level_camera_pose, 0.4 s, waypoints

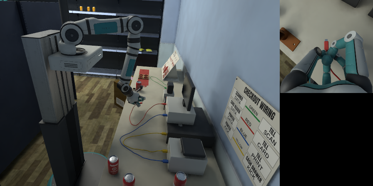R 30 708 1168, 48 78 40, -25 56 -79, 16, tips 0 17 121, 19 -10 106, 6 7 134, 14 -17 88, -7 -3 134. Base. Camera 760, 2 46 89, 100 -5 0
R508677542548578540475556421016t500500500i500500500m500500500r500500500l500500500 B500500500

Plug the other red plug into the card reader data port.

R525677551568572514447562441014t500503497i500500499m490493490r499500505l510506492
